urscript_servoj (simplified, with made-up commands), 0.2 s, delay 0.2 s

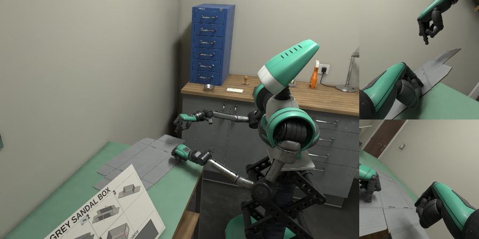R joints 9 38 -5 114 54 -28 -14, 571 -204 105, 60 30 -74, 67 33 67, 0, tips 21 44 81, 17 48 125, 6 43 74, -10 40 66, -22 39 60. L joints 18 8 -32 97 22 -25 -11, 556 -66 12, 50 -39 -77, -61 47 -63, 0, tips 21 -44 80, 17 -48 124, 6 -43 75, -10 -41 67, -22 -39 60. Torso joints 228. Base. Camera 438 1374 926, 7 -90 -43, -100 -8 2
right: servoj([0.1495, 0.6610, -0.0952, 1.9905, 0.9485, -0.4822, -0.2510])
right: rq_move(255)
right: set_thumb([0.021, 0.044, 0.081])
right: set_index([0.017, 0.048, 0.125])
right: set_middle([0.006, 0.043, 0.074])
right: set_ring([-0.010, 0.040, 0.066])
right: set_little([-0.022, 0.039, 0.060])
left: servoj([0.3185, 0.1329, -0.5569, 1.6893, 0.3876, -0.4414, -0.1835])
left: rq_move(255)
left: set_thumb([0.021, -0.044, 0.080])
left: set_index([0.017, -0.048, 0.124])
left: set_middle([0.006, -0.043, 0.075])
left: set_ring([-0.010, -0.041, 0.067])
left: set_little([-0.022, -0.039, 0.060])
set_torso([0.228])
set_base([0.000, 0.000, 0.0000])

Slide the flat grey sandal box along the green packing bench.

right: servoj([0.1503, 0.6607, -0.0947, 1.9906, 0.9474, -0.4831, -0.2502])
right: set_middle([0.006, 0.043, 0.075])
left: servoj([0.1091, 0.2213, -0.5787, 1.9331, 0.3074, -0.4567, -0.1402])
left: set_thumb([0.021, -0.044, 0.081])
left: set_index([0.016, -0.050, 0.125])
left: set_middle([0.007, -0.043, 0.075])
left: set_ring([-0.009, -0.040, 0.067])
set_base([0.000, 0.000, -0.0001])
